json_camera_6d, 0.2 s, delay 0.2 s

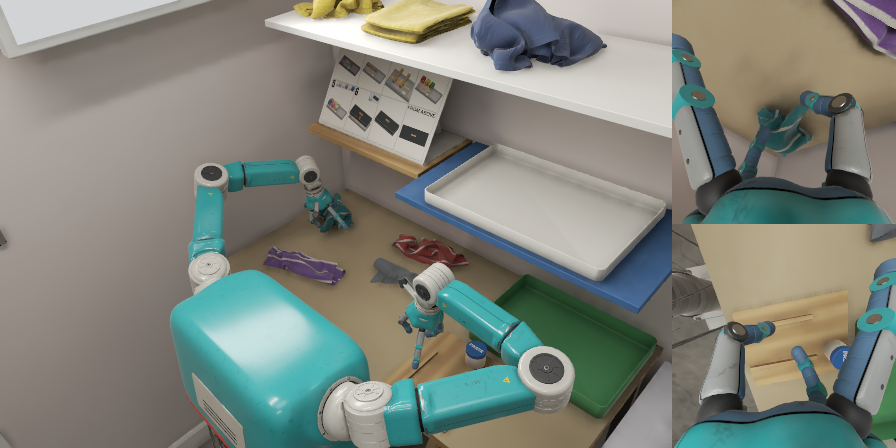R 201 260 1332, -3 63 78, 98 18 -11, 30, tips 0 -22 123, 96 0 108, 0 22 124, -96 0 109. L -32 -18 1801, 25 67 70, -69 63 -36, 50, tips 0 32 124, 96 0 108, 0 -31 123, -96 0 108. Base. Camera 1153, -8 -80 -59
{"right": {"position": [0.201, 0.260, 1.332], "rotation": [0.210, -0.755, 0.621, 0.977, 0.183, -0.109], "gripper": 0.030, "thumb": [0.000, -0.022, 0.123], "index": [0.096, 0.000, 0.108], "middle": [0.000, 0.022, 0.124], "ring": [-0.096, 0.000, 0.109]}, "left": {"position": [-0.032, -0.018, 1.801], "rotation": [0.682, 0.384, -0.622, -0.685, 0.633, -0.361], "gripper": 0.050, "thumb": [0.000, 0.032, 0.124], "index": [0.096, 0.000, 0.108], "middle": [0.000, -0.031, 0.123], "ring": [-0.096, 0.000, 0.108]}, "base": [0.000, 0.000, 0.000]}

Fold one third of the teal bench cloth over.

{"right": {"position": [0.202, 0.260, 1.332], "rotation": [0.210, -0.755, 0.621, 0.977, 0.183, -0.108], "gripper": 0.030, "thumb": [0.000, -0.022, 0.123], "index": [0.096, 0.000, 0.108], "middle": [0.000, 0.022, 0.124], "ring": [-0.096, 0.000, 0.109]}, "left": {"position": [-0.040, -0.015, 1.837], "rotation": [0.735, 0.360, -0.574, -0.651, 0.613, -0.448], "gripper": 0.050, "thumb": [0.000, 0.032, 0.123], "index": [0.096, 0.000, 0.109], "middle": [0.000, -0.031, 0.123], "ring": [-0.096, 0.000, 0.109]}, "base": [0.000, 0.000, 0.000]}
